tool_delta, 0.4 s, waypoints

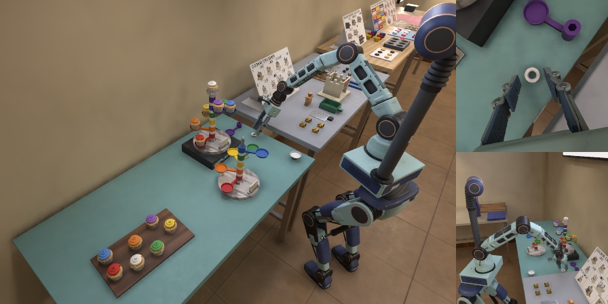R 206 945 1337, -43 90 -7, -16 0 99, 48. Base. Camera 996, 3 64 76, 100 -4 0

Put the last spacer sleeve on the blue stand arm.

R499500526500500500460 B500500500
